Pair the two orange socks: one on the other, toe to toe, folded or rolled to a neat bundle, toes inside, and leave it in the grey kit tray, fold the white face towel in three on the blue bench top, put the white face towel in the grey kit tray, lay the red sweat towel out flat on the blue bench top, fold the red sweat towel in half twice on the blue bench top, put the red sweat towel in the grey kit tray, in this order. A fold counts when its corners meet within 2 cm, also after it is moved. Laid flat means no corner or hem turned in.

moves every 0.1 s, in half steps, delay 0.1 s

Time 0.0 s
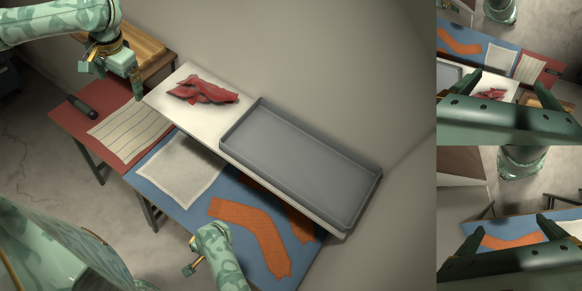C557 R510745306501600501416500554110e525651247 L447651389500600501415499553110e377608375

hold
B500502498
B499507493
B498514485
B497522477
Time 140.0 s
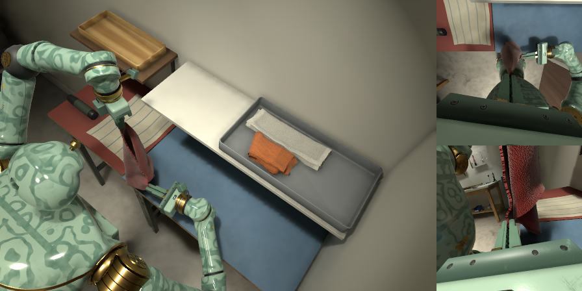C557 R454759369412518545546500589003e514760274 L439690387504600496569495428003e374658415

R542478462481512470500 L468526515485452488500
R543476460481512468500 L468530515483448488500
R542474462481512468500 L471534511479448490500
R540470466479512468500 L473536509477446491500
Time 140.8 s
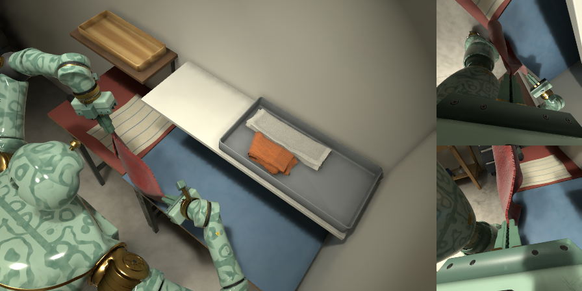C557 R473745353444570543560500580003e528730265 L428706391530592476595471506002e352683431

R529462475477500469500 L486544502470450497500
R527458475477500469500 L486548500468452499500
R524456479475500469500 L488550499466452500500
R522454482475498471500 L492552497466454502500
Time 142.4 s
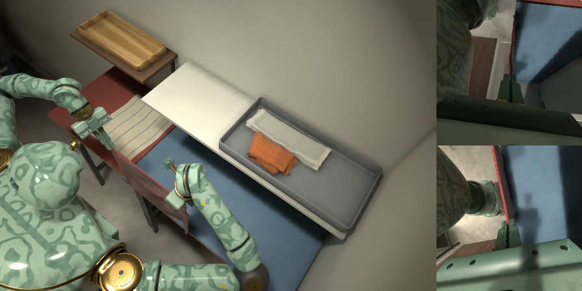C557 R483728346480597516561500580003e534709287 L425728391551577461569491572002e330706431

hold
hold
hold
hold
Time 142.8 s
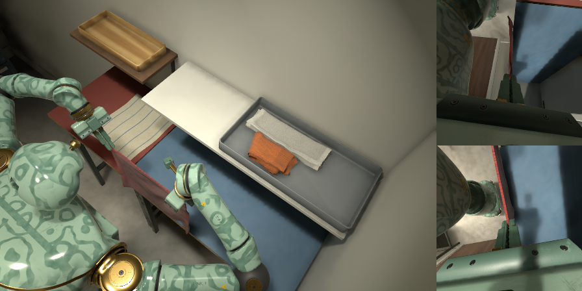C557 R483728346479597516561500580003e534709287 L425728391551577461569491572002e330706431

hold
hold
hold
hold
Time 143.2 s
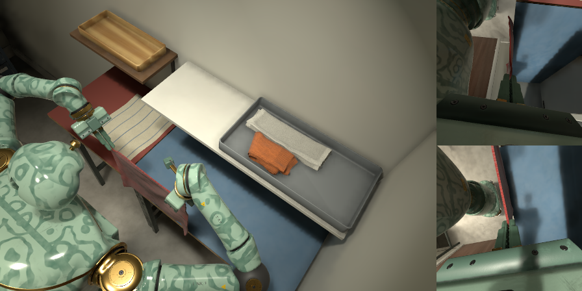C557 R483728346479597516561500580003e534709287 L425728391551577461569491572002e330706431

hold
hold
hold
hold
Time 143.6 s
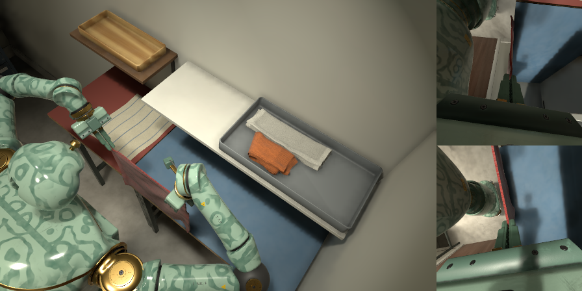C557 R483728346479597516561500580003e534709287 L425728391551577461569491572002e330706431

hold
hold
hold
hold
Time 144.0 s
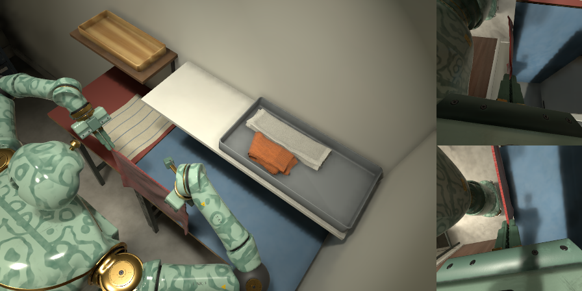C557 R483728346479597516561500580003e534709287 L425728391551577461569491572002e330706431

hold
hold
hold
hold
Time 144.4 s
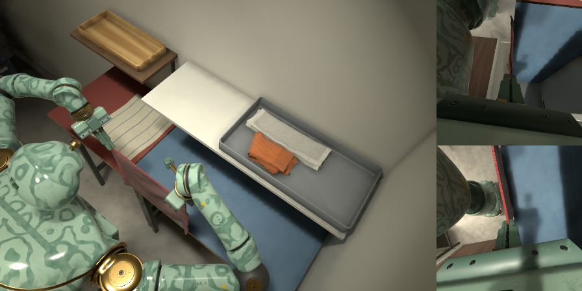C557 R483728346479597516561500580003e534709287 L425728391551577461569491572002e330706431

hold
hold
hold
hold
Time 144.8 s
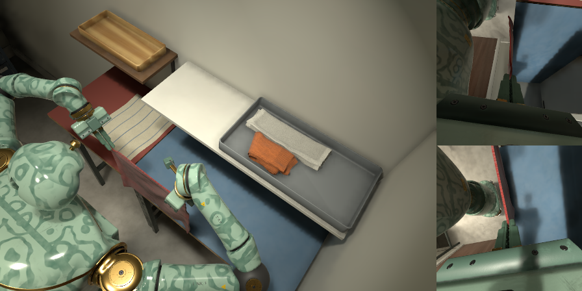C557 R483728346479597516561500580003e534709287 L425728391551577461569491572002e330706431

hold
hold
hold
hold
R504508504 L504508504
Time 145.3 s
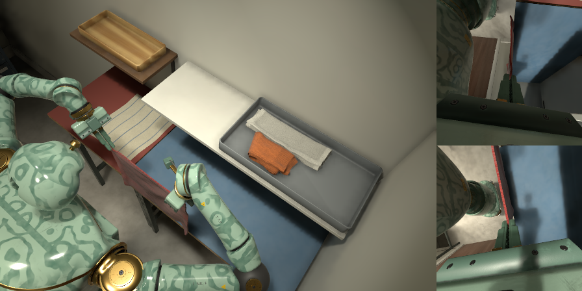C557 R483728346479597516561500580003e534709287 L425728391551577461569491572002e330706431

R509520511502500502500 L507520511504500502500
R520538520506500505500 L514538522506500503500e510504503
R529552531509500507500 L523552533506498503500e516508504
R537560544513502509500 L535560546506498501500
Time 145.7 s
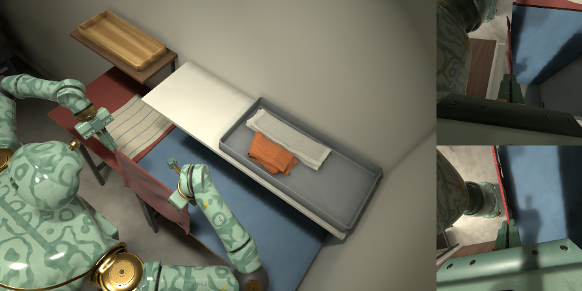C557 R487735351476595519560499580003e533714284 L428736396550579463569490572002e332708432

R544564555517500510500 L542564557508498499500
R546564559524500505500 L544562559513500493500
R544560555530500499500 L542558557520500486500
R539552548537498492500 L539552550526498479500
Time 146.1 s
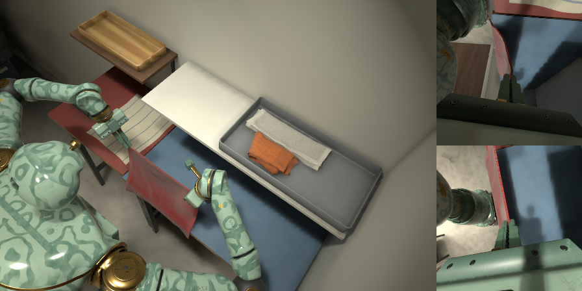C557 R496748362471591531560492579003e532723279 L436748407552579468569483570002e336713433

R535548544542496486500 L535548544531498475500
R534546542542496486500 L533544544533498475500
R535546544538498488500 L533546544529498477500
R539552550526498497500 L539552550518500486500
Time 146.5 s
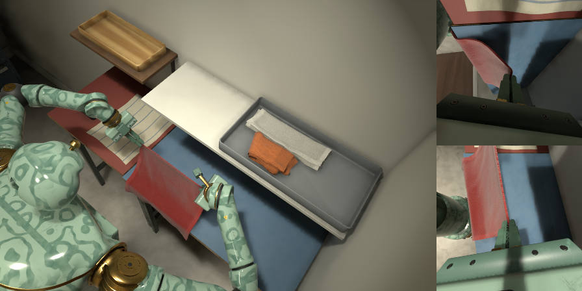C557 R503759371477580555556465575003e529730271 L444759417565575486564457564002e336720433

R544558557511498507500 L544558557504500496500e538522506
R550562562498498516500 L547560563491498507500
R549560564488498521500 L549558566482498514500
R546552561477498526500 L548554561474500521500
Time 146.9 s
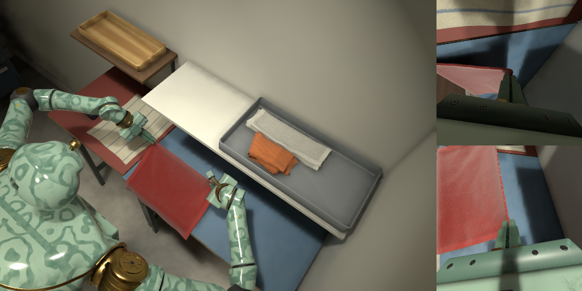C557 R513772384470576558557466575003e528738283 L453772430565575485564458565002e348725434

R542546557469498529500 L542544557467500527500
R537538550465500528500 L539534548465498528500
R531530544465500526500 L536530542465498528500
R528526537470500521500 L530526539471498523500
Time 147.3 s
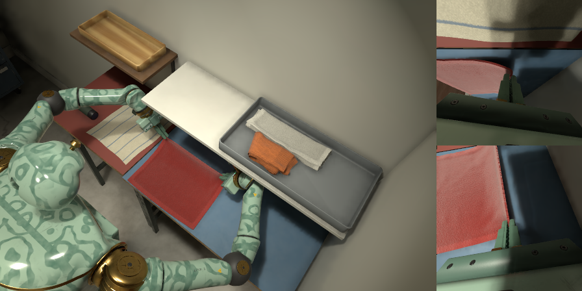C557 R522782396452578539560497580003e525737309 L462782441549580465569489571002e373727433

R527526531476502516500 L524526535478498518500
R520520522485502510500 L517520526485498512500
R513512513491502505511 L512512515493500507511
R508506505 L505506509
